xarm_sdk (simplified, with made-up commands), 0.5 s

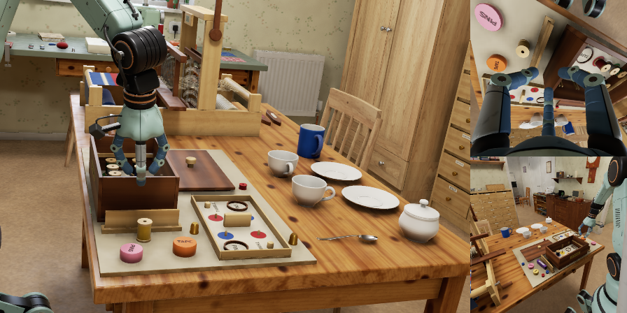R 284 -234 137, 13 17 -98, 28 94 20, 38, tips 0 -27 147, 23 13 146, -23 13 147. Base. Camera -51 -1200 524, 47 83 -31, 88 -45 12
arm.set_servo_cartesian([283.5, -234.5, 136.6, 168.3, 4.2, 162.7])
arm.set_gripper_position(225)
arm.move_thumb(0.0, -27.4, 146.9)
arm.move_index(22.9, 13.1, 146.4)
arm.move_middle(-23.0, 13.2, 146.8)
base.move(0.0, 0.0, 0.0)

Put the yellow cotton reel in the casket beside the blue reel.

arm.set_servo_cartesian([281.2, -283.9, 81.7, 167.9, 7.4, 164.8])
arm.move_thumb(0.0, -27.5, 146.9)
arm.move_index(23.1, 13.1, 146.4)
arm.move_middle(-22.9, 13.1, 146.8)
base.move(-0.1, 0.0, 0.0)
